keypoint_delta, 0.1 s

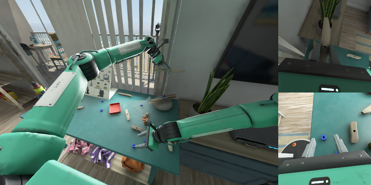R -4 533 245, -71 69 12, 17 0 99, 52. L 193 257 591, 70 70 -14, -18 -1 -98, 24. Base. Head 17 36. Camera 599, 0 61 79, 100 1 0

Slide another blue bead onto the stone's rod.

R499500499499499495500499504 L505503504505501525496500478 B500500500
